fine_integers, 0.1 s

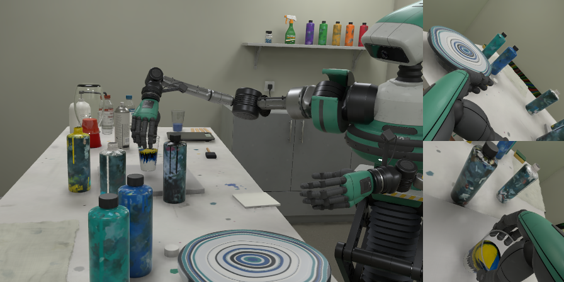R 298 -699 131, 0 0 -100, 89 45 0, 58, tips 16 9 124, 21 81 125, 4 84 125, -12 80 121, -28 79 109. L 391 -133 130, 13 -98 -17, -99 -13 1, 96, tips 15 11 123, 21 -105 124, 4 -105 125, -13 -106 122, -28 -103 103. Camera 1379 197 433, -83 -52 -20, -53 85 3
29846,-69870,13090,-16452,-26741,58,5773,1557,935,12420,2135,8055,12506,382,8360,12501,-1228,7981,12134,-2762,7941,10945,39149,-13330,13022,14416,-12559,12066,9600,1506,1114,12313,2130,-10476,12418,404,-10542,12523,-1268,-10607,12151,-2785,-10319,10291

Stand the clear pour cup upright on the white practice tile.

29463,-66970,14950,-15114,-27432,125,4289,1559,1722,12454,2122,7808,12528,389,8005,12472,-1261,7901,12182,-2785,7927,10944,39137,-13281,13028,14414,-12556,12067,9600,1463,1145,12319,2153,-10412,12450,409,-10561,12520,-1261,-10611,12152,-2802,-10342,10280
